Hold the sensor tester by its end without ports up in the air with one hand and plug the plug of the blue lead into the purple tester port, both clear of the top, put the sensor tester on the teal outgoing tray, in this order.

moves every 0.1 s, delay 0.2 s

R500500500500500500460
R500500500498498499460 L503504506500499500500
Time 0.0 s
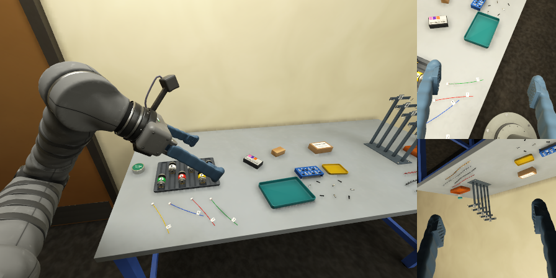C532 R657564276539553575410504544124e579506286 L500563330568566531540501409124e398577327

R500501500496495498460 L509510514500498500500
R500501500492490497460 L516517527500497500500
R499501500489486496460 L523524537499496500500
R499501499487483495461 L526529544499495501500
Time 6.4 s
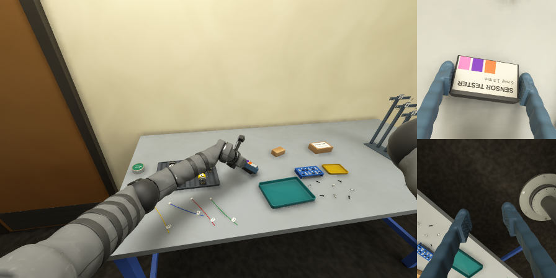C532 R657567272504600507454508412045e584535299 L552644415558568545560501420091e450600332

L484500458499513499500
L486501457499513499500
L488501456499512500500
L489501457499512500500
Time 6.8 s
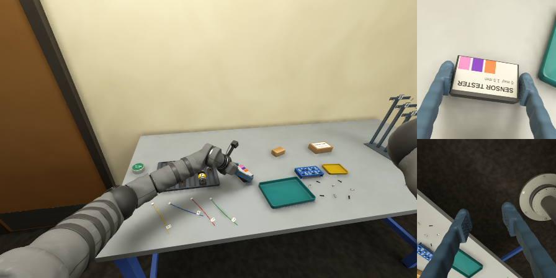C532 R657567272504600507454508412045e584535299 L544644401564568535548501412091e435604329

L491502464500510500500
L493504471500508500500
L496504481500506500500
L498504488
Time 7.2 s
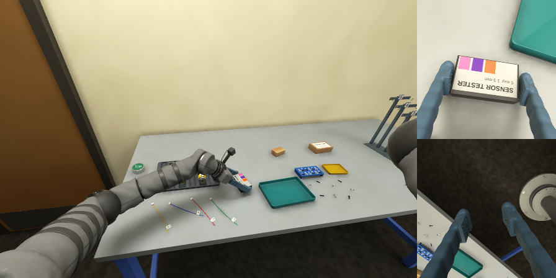C532 R657567272504600507454508412045e584535299 L540644386568568526536500407091e424606326

L499503495
hold
hold
hold
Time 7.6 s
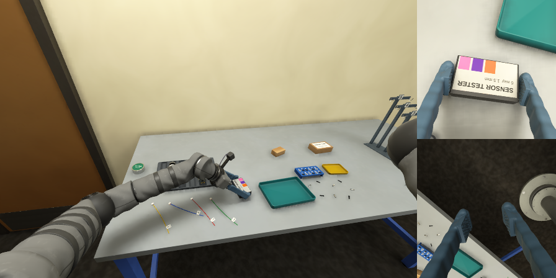C532 R657567272504600507454508412045e584535299 L539646381569568523531500405091e421606325

L500500500500500500527
hold
hold
hold
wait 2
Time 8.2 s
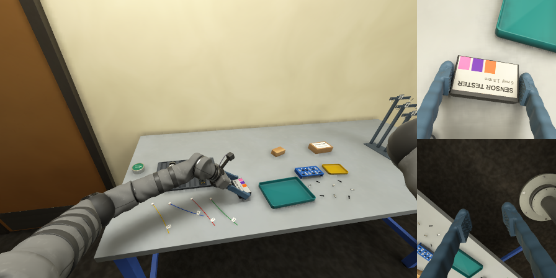C532 R657567272504600507454508412045e584535299 L539646381570568523531500405098e421606325

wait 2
L500499500
L498495499
L496489499
L493482498
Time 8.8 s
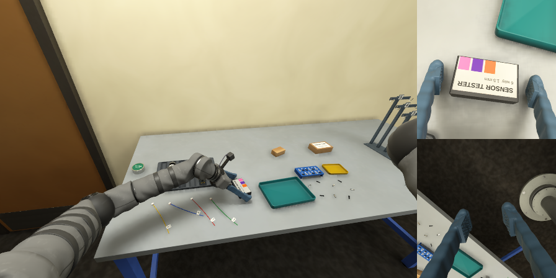C532 R657567272504600507454508412045e584535299 L539646381570568523531500405118e421606325

L492476497
L491473497
L491473497
L492476497
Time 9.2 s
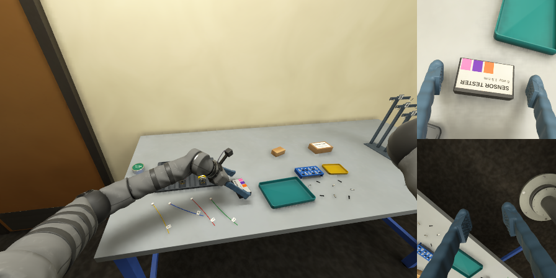C532 R657567272504600507454508412045e584535299 L537639380570568523531501405118e419604326

L494481497
L496489498
hold
hold
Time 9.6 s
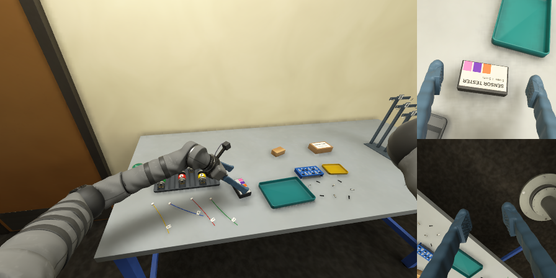C532 R657567272504600507454508412045e584535299 L534631379569568523531500405118e415600327

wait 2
R501499501
R502496503499501498500
R504492506499502496500e498505502
R505487510499503494500e497507503
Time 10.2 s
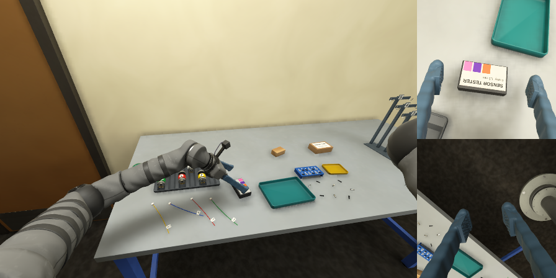C532 R657567272504600507454508412045e584535299 L534631379570568523531500405118e415600327

R506481515499504492500e496508503
R507476520498505490500e494508504
R506471526498506488500e492510504
R504467532498506486500e490512505
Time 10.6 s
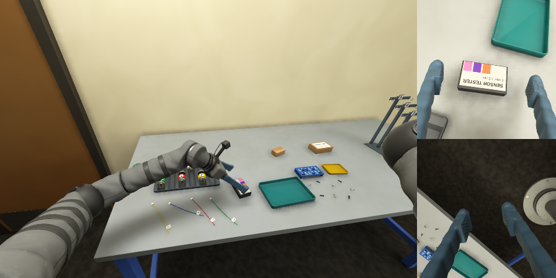C532 R658563275511599505452510413045e583537299 L534631379570568523531500405118e415600327

R501463538499507484500e488513505
R497461545499507483500e486515506
R491460552500506482500e485517506
R483461560500506481500e483519506
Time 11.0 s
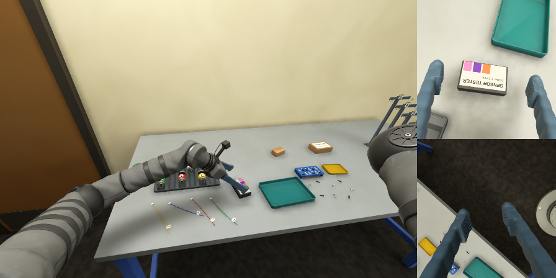C532 R660552285526596501447515416045e579541301 L534631379569568523531500405118e415600327

R475463566501505480500e481521506
R466467572502504479500e480523506
R456473577503503479500e478525505
R445481580503502479500e477526504
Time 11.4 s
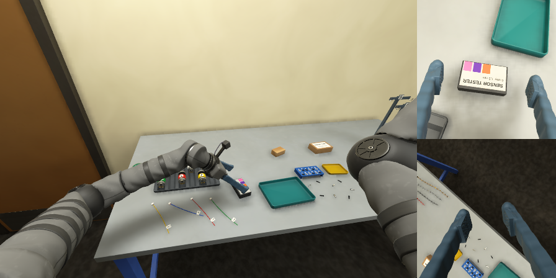C532 R656538305547588497445527420045e574547303 L534631379569568523531500405118e415600327

R435491582504501480500e475527503
R427503581504500481500e474528502
R420514579505499481500e473529501
R417524573506497482500e474529499
